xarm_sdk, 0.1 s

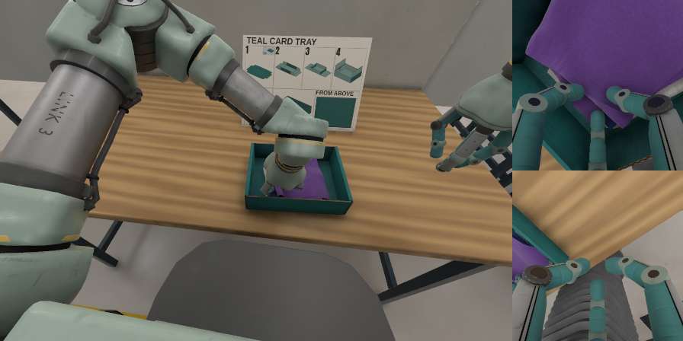R 414 -299 1009, 0 0 -100, -91 -42 0, 22, tips 0 -19 146, 17 9 147, -16 9 147. L 442 3 842, 32 11 -94, -18 -97 -17, 30, tips 0 21 148, 23 -13 147, -19 -11 147. Base. Head 9 49. Camera 103 10 1277, 65 10 -75, 15 -99 0
right.set_servo_cartesian([414.1, -299.3, 1008.6, 179.9, 0.0, -65.1])
right.set_gripper_position(129)
right.move_thumb(0.0, -18.7, 146.4)
right.move_index(16.5, 9.5, 146.6)
right.move_middle(-16.3, 9.2, 146.5)
left.set_servo_cartesian([441.8, 2.6, 841.6, -169.7, -16.8, -13.5])
left.set_gripper_position(179)
left.move_thumb(0.0, 20.7, 147.6)
left.move_index(22.5, -13.1, 146.9)
left.move_middle(-19.3, -11.0, 147.1)
base.move(0.0, 0.0, 0.0)
head.move(8.6, 48.7)

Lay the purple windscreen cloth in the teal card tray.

right.set_gripper_position(130)
right.move_thumb(0.0, -18.7, 146.3)
right.move_index(16.7, 9.4, 146.5)
right.move_middle(-16.5, 9.2, 146.5)
left.set_servo_cartesian([441.8, 2.5, 841.7, -169.7, -16.8, -13.5])
left.set_gripper_position(99)
left.move_thumb(0.0, 6.7, 143.6)
left.move_index(22.6, -13.3, 146.8)
left.move_middle(-9.3, -6.0, 143.1)
base.move(-0.1, 0.0, 0.0)
head.move(8.7, 48.7)
